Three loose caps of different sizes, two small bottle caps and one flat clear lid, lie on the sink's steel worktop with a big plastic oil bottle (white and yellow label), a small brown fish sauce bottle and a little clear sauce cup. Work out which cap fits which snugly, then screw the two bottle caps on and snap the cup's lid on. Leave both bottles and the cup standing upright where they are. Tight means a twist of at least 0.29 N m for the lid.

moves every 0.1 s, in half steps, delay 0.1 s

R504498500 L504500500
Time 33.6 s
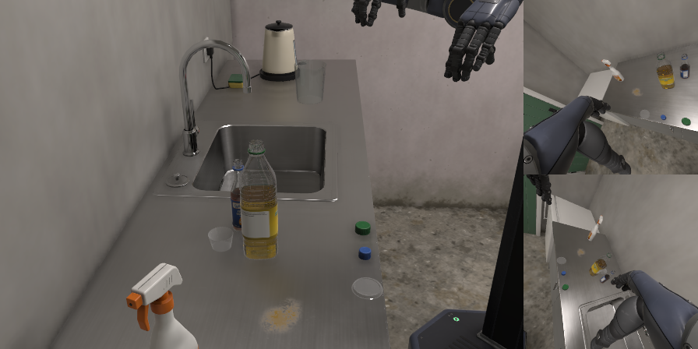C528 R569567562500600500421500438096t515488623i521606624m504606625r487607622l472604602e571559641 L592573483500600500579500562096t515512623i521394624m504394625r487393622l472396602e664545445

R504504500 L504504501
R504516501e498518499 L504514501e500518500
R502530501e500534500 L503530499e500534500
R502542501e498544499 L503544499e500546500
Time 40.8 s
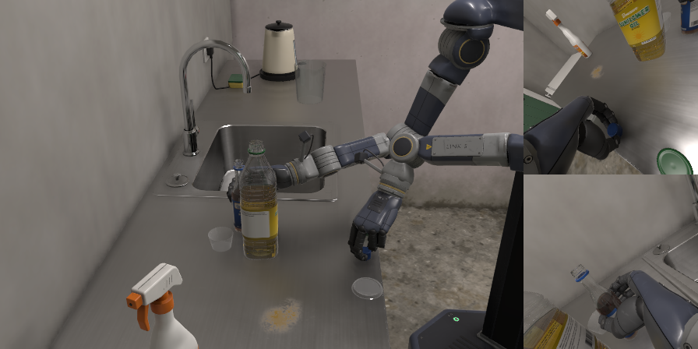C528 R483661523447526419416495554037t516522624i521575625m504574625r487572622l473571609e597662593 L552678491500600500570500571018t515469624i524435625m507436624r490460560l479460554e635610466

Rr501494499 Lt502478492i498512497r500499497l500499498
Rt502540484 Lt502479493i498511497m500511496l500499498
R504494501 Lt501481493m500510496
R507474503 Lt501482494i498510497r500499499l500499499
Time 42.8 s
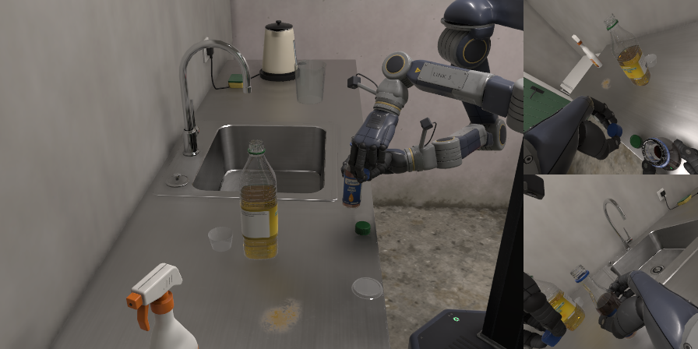C528 R553657538422526442439495579037t516521624i522574625m504574625r487573622l473569609e658662603 L554641519499600500561500580019t515469624i524435625m505436625r490457556l478458551e624592480

R510534502500502500500 L505424577500490500500e480462574
R502522501 L505444570500492500500e483470573
Rt501540484m500486497r501493498 L505466560500494500500
L504502534500496500500t501480493
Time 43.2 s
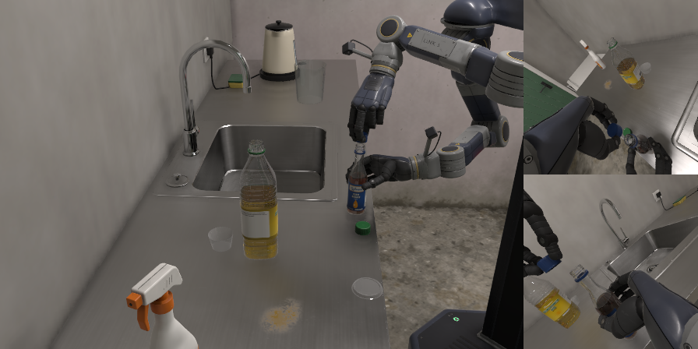C528 R555661539421525444441495580037t517521624i522574625m505574625r488572622l473569609e660660604 L555626536499600500555500583019t515469624i524435625m505436625r490457556l478458551e620584496

L503528510
L503526499
hold
R504504500
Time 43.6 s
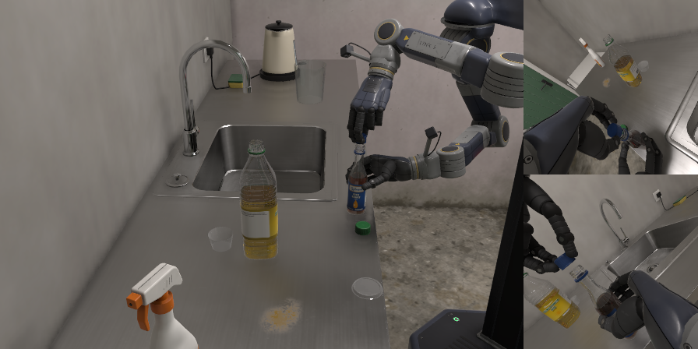C528 R555662538422526444440494580037t517521624i522574625m504574625r488572621l473569609e660660604 L555630538500600500554500584019t515470624i524435625m505436625r490457556l478458551e619586500

hold
hold
hold
L503500499
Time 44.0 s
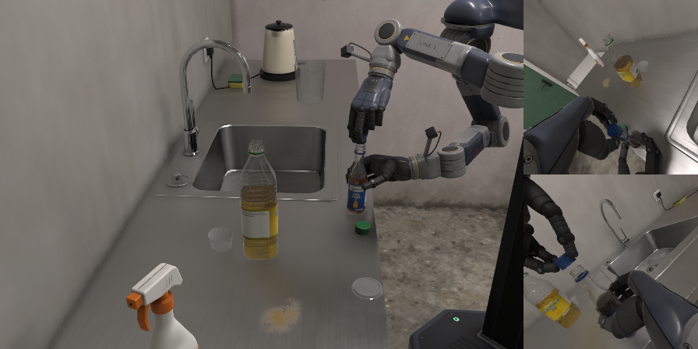C528 R555661539422525444441494580037t517521624i522574625m504574625r488572621l473569609e660660604 L555630539499600500554500584019t515470624i524435625m505436625r490457556l478458551e619586500

L502506501
L504510501
L504510501
Rt499540484i498476494r500494499 L502508501
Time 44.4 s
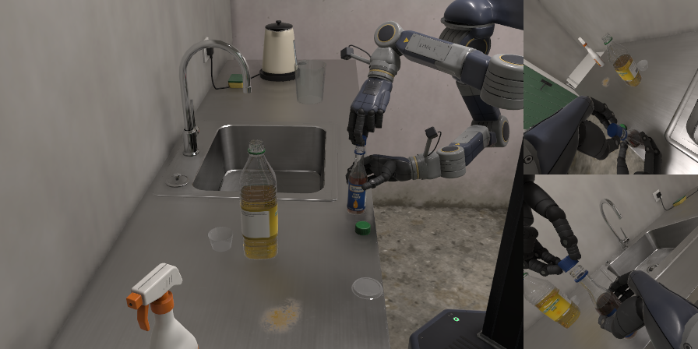C528 R555661538422526444440494580037t516521624i522574625m504574625r488572621l473569609e660660604 L555632539500600500554500584019t515470624i524435625m505436625r490457556l478458551e619587500

L502508501
L503508499
R504506500 L503508499
L503508499
